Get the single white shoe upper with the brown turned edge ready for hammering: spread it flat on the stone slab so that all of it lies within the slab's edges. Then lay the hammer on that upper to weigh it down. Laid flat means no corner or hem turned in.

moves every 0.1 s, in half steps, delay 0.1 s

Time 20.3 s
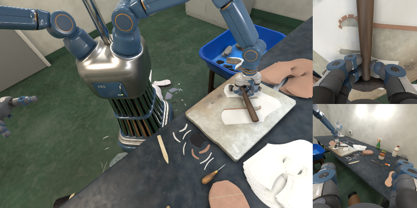C551 R353595331595517473474493404115t500428616i515570617m485570617e311534402 L572670384502599489400501495012t500520615i516486616m485486618e528560422

hold
hold
L500498500t500489494i499509495m500511493
Lt500499500i500501500m500501500
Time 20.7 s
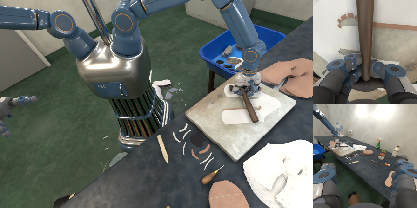C551 R353595331595517473474493404115t500428616i515570617m485570617e311534402 L572671384502599489400501495012t500520615i516486616m485486618e528561422

L498494499t500501500i500499500m500499500
L498490499t500502500i500499500m500499500
L499482502t500502499i500498499m500499499
L499470502t500502499i500497499m500498499
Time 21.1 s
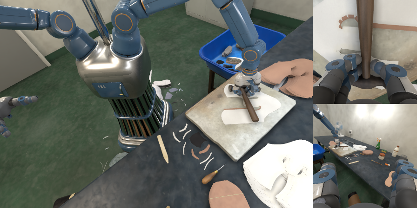C551 R353595331595517473474493404115t500428616i515570617m485570617e311534402 L571669383502599489400502495016t500522616i516485617m485484619e528560422

L496448503t500508500i500490500m500489499
L488426505499500497500t500510501i500487501m500487500e483438516
L471414513494500486500t500507501
L455412520488500474500
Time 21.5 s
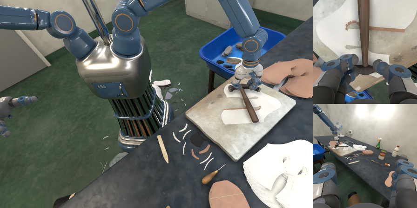C551 R353596331595517473474493404115t500428616i515570617m485570617e311534402 L571659384503599489400503495027t500528616i516479616m485478617e525551424

L445412526486500469500t500501500
L440414526486500469500
L441420525488500470500
L447430521489500472500i499499500
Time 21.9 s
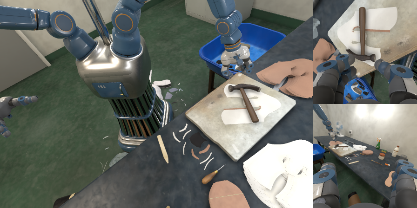C551 R353595331595517473474493404115t500428616i515570617m485570617e311534402 L558637390528594479404527493037t500531616i516471617m485471618e510525427

L462448515490500479500
L477468511495500488500
L490488506
hold
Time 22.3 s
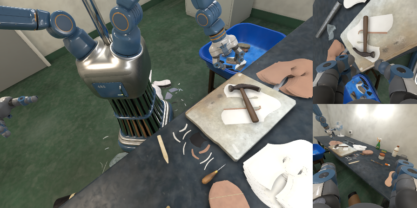C551 R353596331595517473474493404115t500428616i515570617m485570617e311534402 L550627393540588473408539491038t500531616i515471617m485471618e496512424

L500500500500500500500
hold
hold
hold
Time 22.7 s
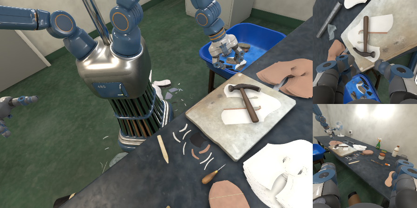C551 R353595331595517473474493404115t500428616i515570617m485570617e311534402 L550627393540588473409539491038t500531616i515471617m485471618e495512424

hold
hold
hold
hold
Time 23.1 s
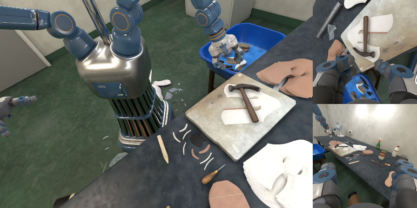C551 R353595331595517473474493404115t500428616i515570617m485570617e311534402 L550627393540588473408539491038t500531616i515471617m485471618e495512424

done
